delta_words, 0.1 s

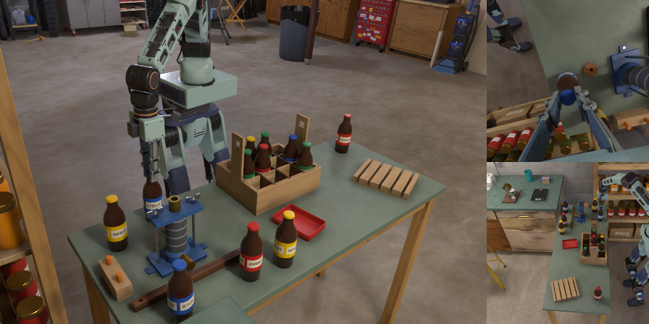R -241 613 1006, 1 100 -1, 62 -1 -79, 28. Base. Camera 779, 2 49 87, 100 -5 0

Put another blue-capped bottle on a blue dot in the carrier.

R left 2 up 33 away 6 tipaway 0 close 28 B500500500
